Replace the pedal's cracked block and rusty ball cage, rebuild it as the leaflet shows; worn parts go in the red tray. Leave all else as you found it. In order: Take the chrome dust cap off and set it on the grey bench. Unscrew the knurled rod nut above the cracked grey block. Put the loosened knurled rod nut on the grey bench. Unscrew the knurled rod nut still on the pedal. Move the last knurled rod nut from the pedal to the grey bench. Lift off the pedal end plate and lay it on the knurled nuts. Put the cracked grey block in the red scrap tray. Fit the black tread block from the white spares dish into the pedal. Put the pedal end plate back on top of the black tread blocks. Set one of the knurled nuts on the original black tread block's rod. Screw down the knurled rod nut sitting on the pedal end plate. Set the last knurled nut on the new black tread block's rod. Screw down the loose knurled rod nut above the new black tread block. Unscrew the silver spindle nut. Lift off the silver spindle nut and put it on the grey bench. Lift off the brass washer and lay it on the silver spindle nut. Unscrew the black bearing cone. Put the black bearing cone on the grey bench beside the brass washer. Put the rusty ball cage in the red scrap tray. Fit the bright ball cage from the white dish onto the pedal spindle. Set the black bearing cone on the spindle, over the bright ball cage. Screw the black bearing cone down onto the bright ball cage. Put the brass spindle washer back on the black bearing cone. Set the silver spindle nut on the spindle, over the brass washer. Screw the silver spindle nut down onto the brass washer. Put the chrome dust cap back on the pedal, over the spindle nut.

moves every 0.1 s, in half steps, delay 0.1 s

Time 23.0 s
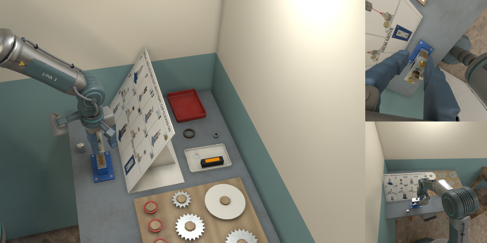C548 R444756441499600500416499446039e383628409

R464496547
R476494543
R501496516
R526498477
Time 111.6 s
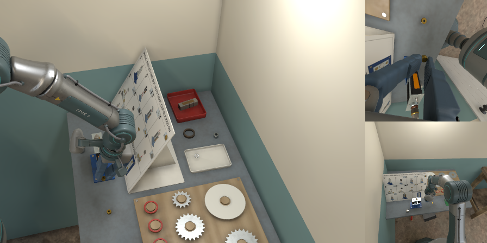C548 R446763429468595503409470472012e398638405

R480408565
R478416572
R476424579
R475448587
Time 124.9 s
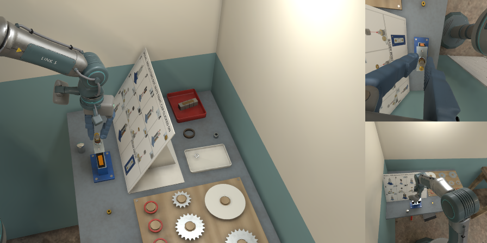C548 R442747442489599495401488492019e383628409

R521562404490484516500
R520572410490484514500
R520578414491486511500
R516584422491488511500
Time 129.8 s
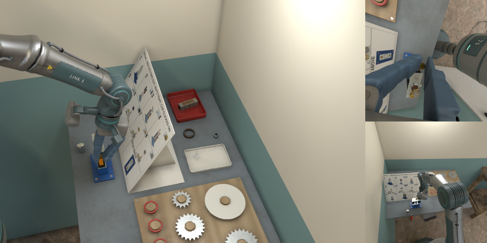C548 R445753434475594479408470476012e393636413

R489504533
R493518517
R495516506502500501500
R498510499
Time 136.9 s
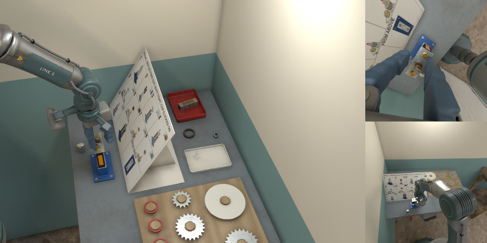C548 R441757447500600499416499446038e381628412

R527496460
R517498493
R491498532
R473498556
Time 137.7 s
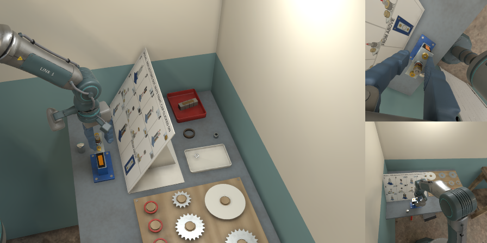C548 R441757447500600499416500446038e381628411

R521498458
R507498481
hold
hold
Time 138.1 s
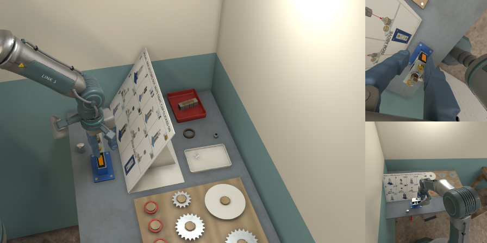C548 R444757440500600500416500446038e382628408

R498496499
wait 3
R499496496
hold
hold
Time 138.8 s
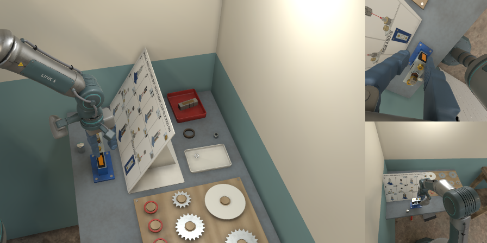C548 R445756440500600500416500446038e382628408

hold
R504498505
R507500515
R492500534
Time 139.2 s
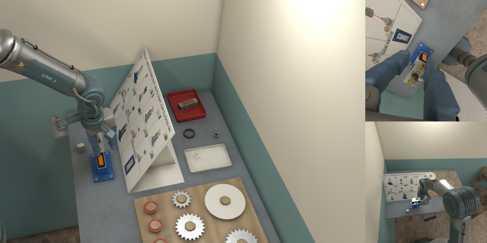C548 R445756441500600499416499446038e383628409

R477498553
R474498546
R483496518
R506496479
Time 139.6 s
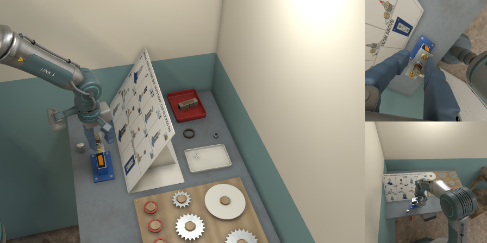C548 R441757447500600499416499446038e381628412

R525496453
R530498461
R520498492
R506498519
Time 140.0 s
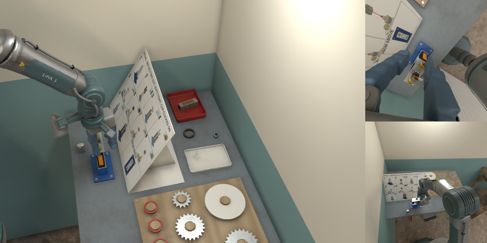C548 R445757441499600500416499446038e383628409

R495498533
R488498543
R482496550503502497500
R481496535
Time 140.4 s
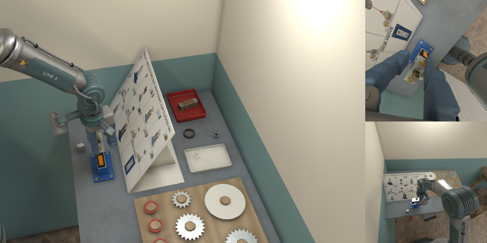C548 R442757445499600498416498446038e382629411

R486496515
R503496482
R521496458
R527498465
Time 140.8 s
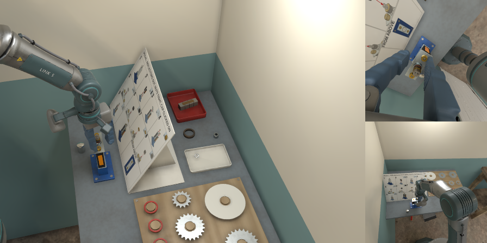C548 R443757443500600500416500446038e382628410

R520498492
R505498517
R498498528
R494498535
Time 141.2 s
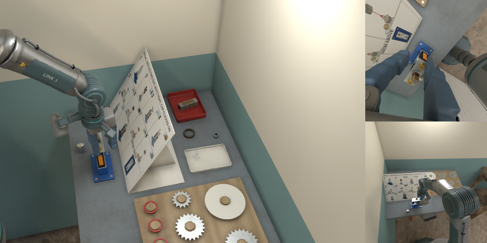C548 R444757442499600499416499446038e383629410

R492496536
R495496531
hold
hold
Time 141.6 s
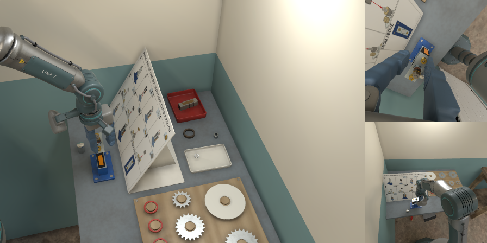C548 R442757445499600499416499446038e382629411

R507496515
R506496513
R497496509
R487494506
R486484502
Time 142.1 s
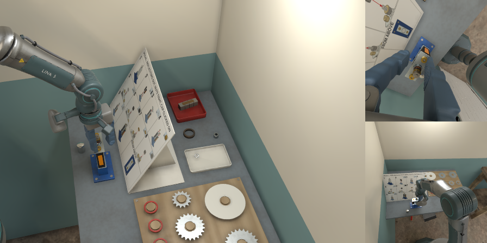C548 R442757446500600499416499446038e381628411

R487472498502502499496
R492458500499508502500
R494450508497514505500
R493460519496524507500
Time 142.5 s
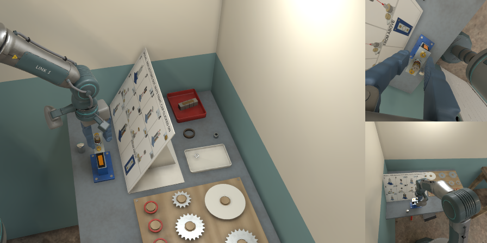C548 R440751446499600499414499449034e378625410

R491476524495530512500
R491490526496534514500
R493498525495532512500
R492502521497528511500
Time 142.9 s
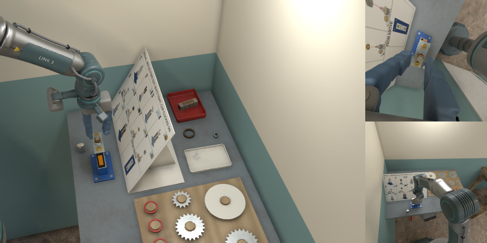C548 R439747451492600497406491466034e379627412

R491504519499524509500
R494504514498520507500
R495508510500516506500
R497516505
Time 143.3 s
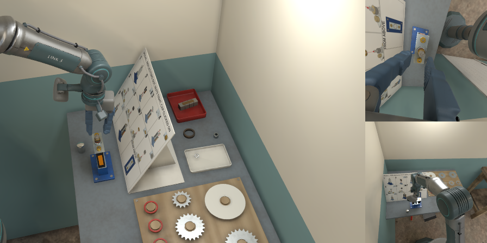C548 R438748455485599497403485484034e382630415

R500520500
R499514498
hold
hold
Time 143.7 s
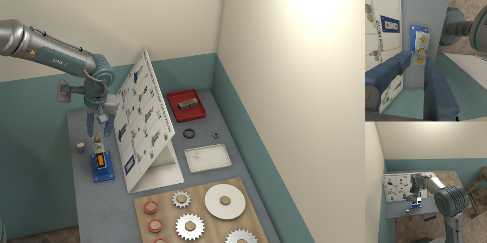C548 R438751456483598498402482487034e385632416

hold
R500496500500506500500
R500498500500514500500
R500498500500516500500
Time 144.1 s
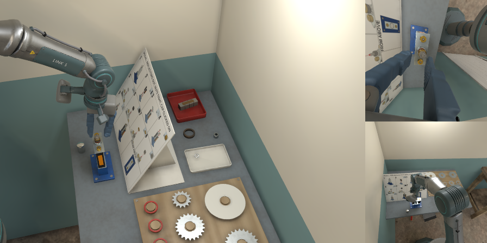C548 R438751456483598498402483488034e385632416

R501496498500514500500
R510496499499506498500
R516498491499496498500
R514498458500490500500
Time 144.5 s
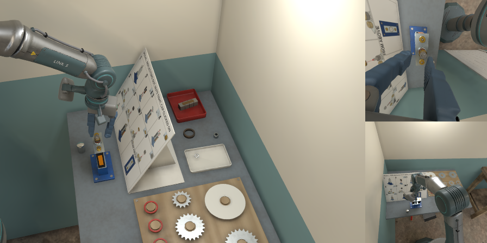C548 R440751456483599499402483497034e386632416

R510498424500490500500
R505498429501490498500
R494498475502490499500
R485498534498490499500
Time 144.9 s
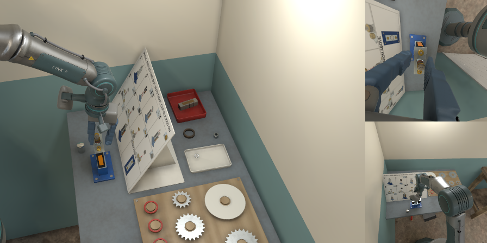C548 R441751446483598499402483490034e386630411

R483498568498488499500
R496496556498488499500
R510496514500490500500
R519496459502492499500
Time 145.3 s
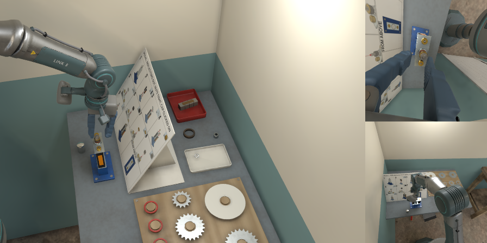C548 R439751456483598496403482483034e386633417

R523496424502490499500
R514496431501490498500
R498498473502490499500
R482498531499490498500
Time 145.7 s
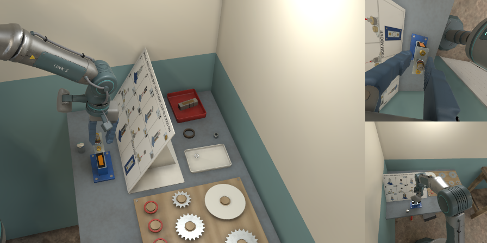C548 R441751447483598497404483477034e386631412

R476496566498490499500
R488496556
R507498515
R521498460
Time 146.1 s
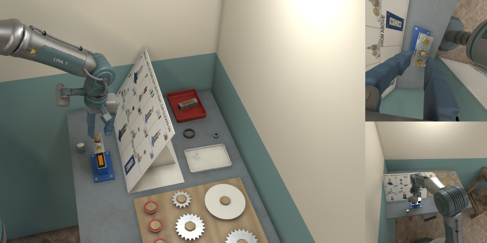C548 R439751456484598494406483471034e385632417

R530498426
R520498435
R501498475
R478498530
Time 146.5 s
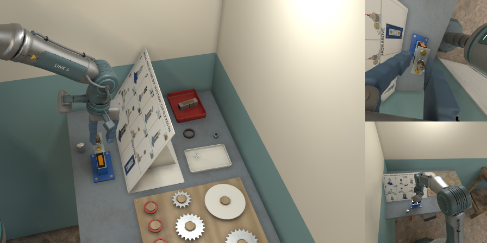C548 R442751446483598495406482471034e386631412

R471496563
R489496554
R509498516
R524496461
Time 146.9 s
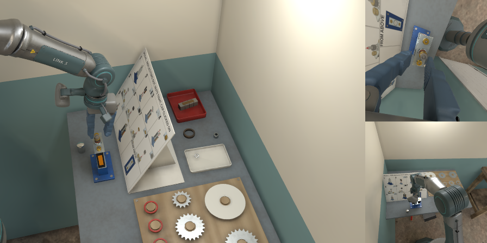C548 R438751456484598494406483471034e385632417

R530496426
R519496433
R500498473
R482498529
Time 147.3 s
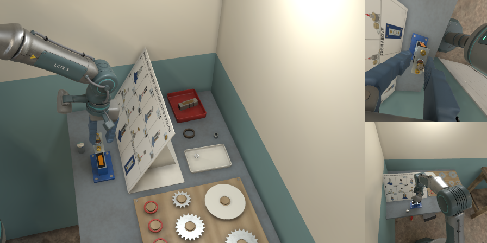C548 R442751446483598495406482471034e386631412

R473498563
R487496554
R507498517
R522496462
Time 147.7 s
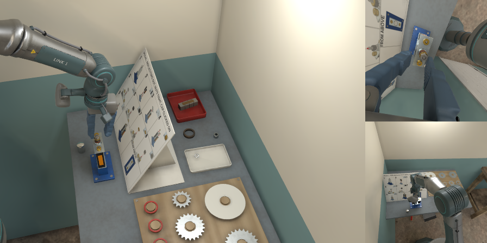C548 R439751455484598494406483471034e385632417

R528496429
R520498435
R501498475
R480498529
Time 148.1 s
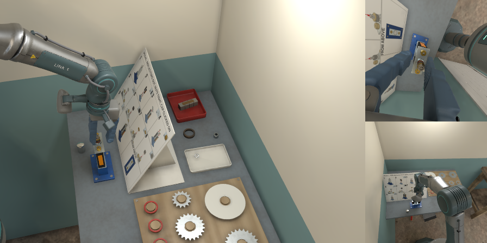C548 R442751446483598495406483471034e386631412

R472496565
R487496554
R507498517
R523496459
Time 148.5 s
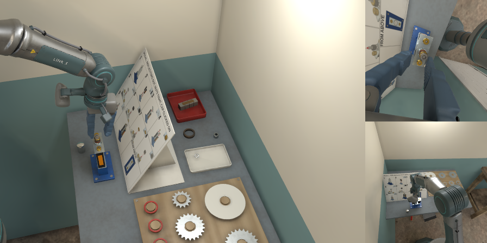C548 R439751456483598494406482471034e386633417

R530496426
R519498431
R501498475
R478498532
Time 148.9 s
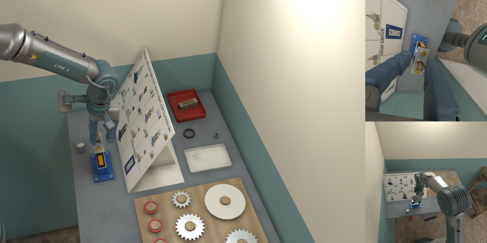C548 R442751446483598495406482471034e387632413

R472496565
R487496554
R509498516
R524496461
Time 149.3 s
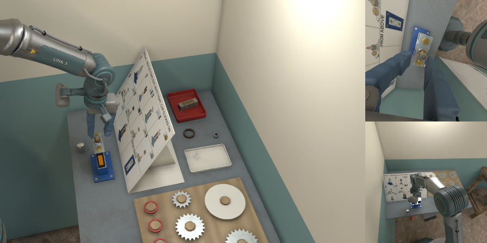C548 R438751456484598494406483471034e385632417

R527498425
R520498435
R501498477
R476496532
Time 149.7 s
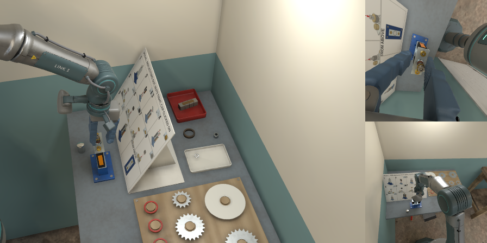C548 R442751446483598495406482471034e387632412

R471496563
R480498550
R493498517
hold
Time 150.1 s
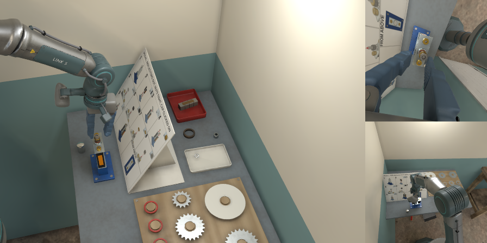C548 R438751456484598494406483471034e385632417

hold
R506496500
R515496495
R524498461
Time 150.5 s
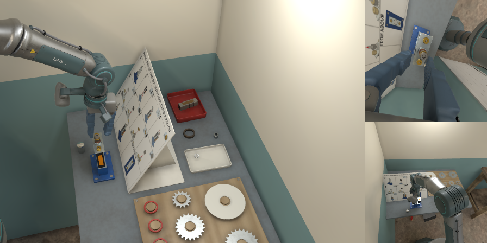C548 R439751455484598495406483471034e385632417

R531498430
R519498440
R499498477
R476498532
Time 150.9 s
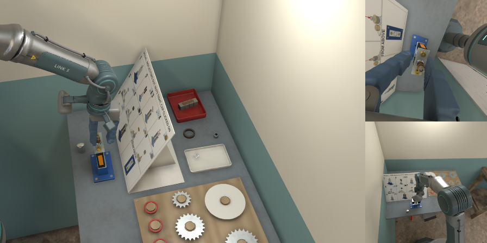C548 R442751445483598495406482471034e386631412

R471496563
R487496554
R509498516
R524498463
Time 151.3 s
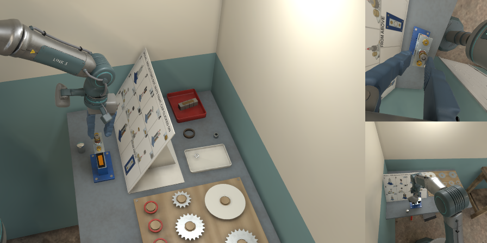C548 R439751455484598494406483471034e385632416

R532498427
R520498437
R501498477
R476498532
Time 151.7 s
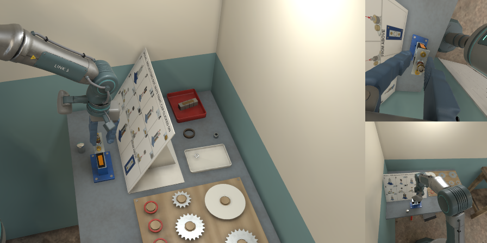C548 R442751445483598495406482471034e386631412

R471496563
R489496554
R509498516
R524496463
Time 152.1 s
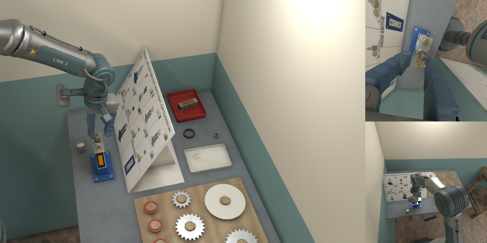C548 R439751455483598494406482471034e386632417

R530496428
R520498435
R499498475
R478498532
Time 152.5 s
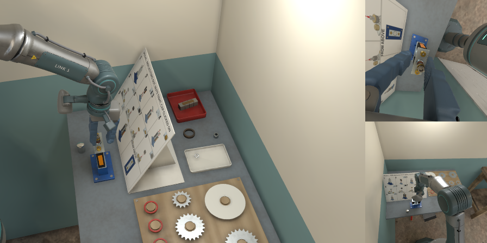C548 R442751445483598495406482471034e386631412

R471496563
R489496552
R509496516
R524496461
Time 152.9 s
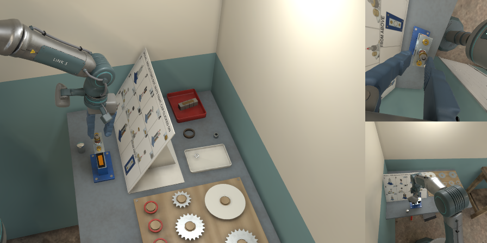C548 R439751455483598494406482471034e386632417

R531496430
R520498442
R500498479
R476498530
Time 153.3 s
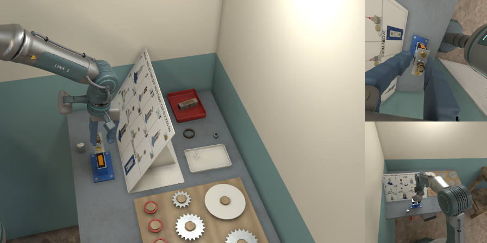C548 R442751446483598495406482471034e387631412

R473494561
R489496552
R509498516
R524498461
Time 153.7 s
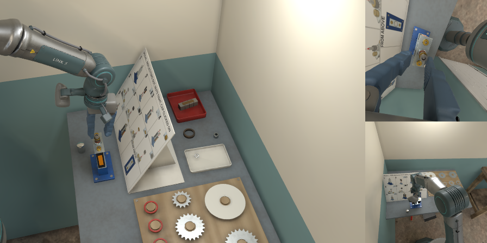C548 R439751455484598494406483471034e385632416

R532498427
R522498435
R501498470501498498500
R484498524
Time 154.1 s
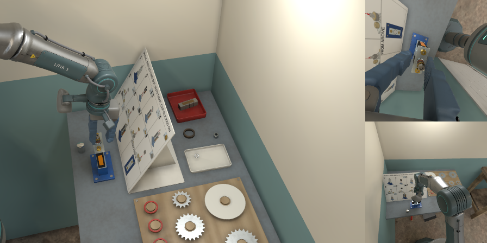C548 R442751446483598495406482471034e386631412

R473496563
R488496556
R507498517
R522498462
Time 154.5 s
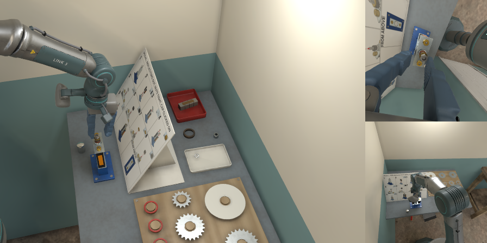C548 R439751455483598494406482471034e386632416

R531498430
R522498435
R501498470
R484496524
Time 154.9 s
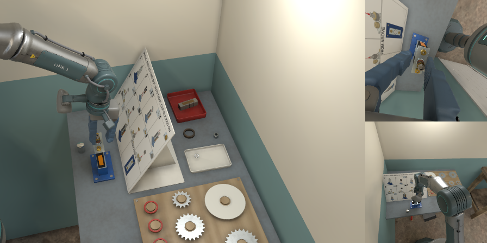C548 R441751447484599495406483471034e386631413

R473496563
R479496553
R489498520
hold
